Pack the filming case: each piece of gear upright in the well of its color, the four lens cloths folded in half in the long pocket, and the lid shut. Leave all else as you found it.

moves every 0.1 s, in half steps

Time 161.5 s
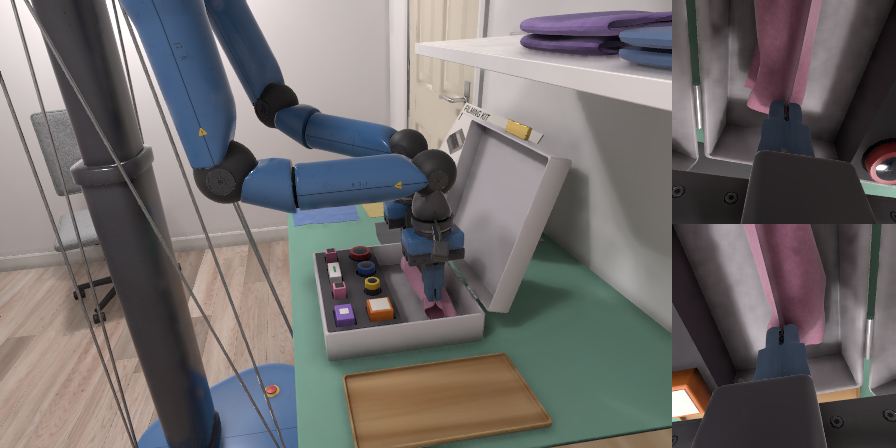C526 R534619411504600500599496511002e452553408 L530620447504600500401504489002e463544492

R479520497 L476522500501500496500
R478520499499500496500 L476524502501500496500
R480520499499500494500 L478524501501500496500
R480518499 L478522501501500496500
R482516499499500496500 L480520501501500496500
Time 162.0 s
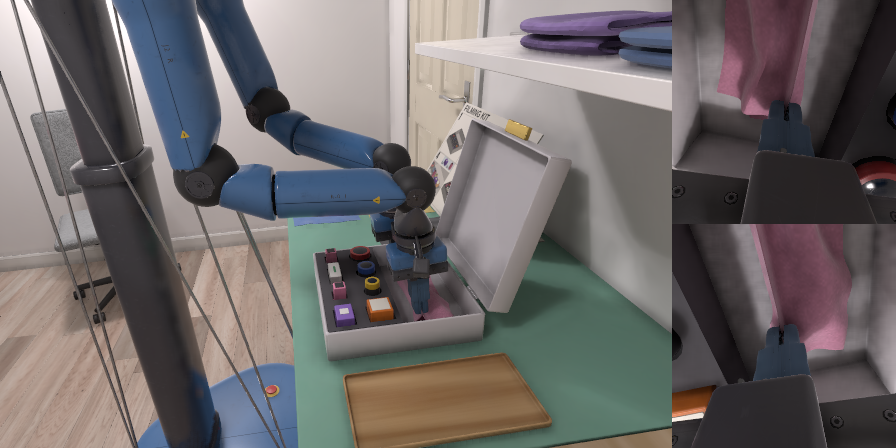C526 R528625411508600501599492511002e445554408 L524625447508600501401508489002e458546493

R486514498499500496500 L484518502
R488512498 L486514502500500498500
R490510500500500498500 L486512502
R494506499 L490510501
R496504501500502498500 L492506503502500500500
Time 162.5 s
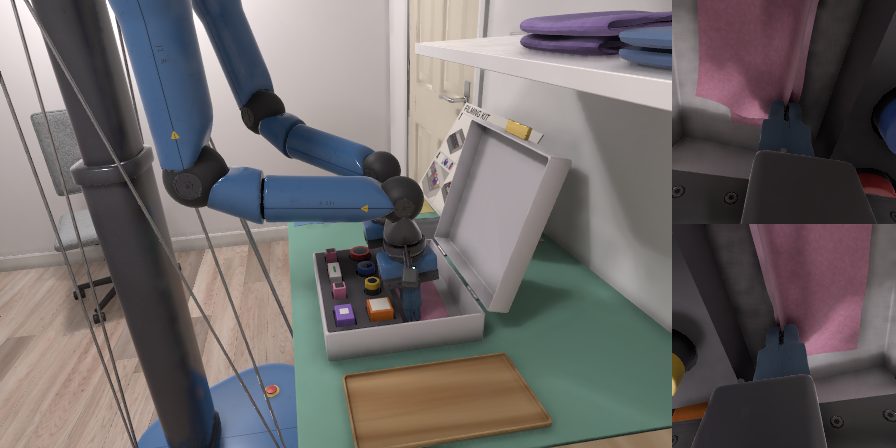C526 R525628410510599501599490512002e441554408 L521628446510600500401510489002e456547494

R498502500
hold
hold
L500500500500500500500
hold
hold
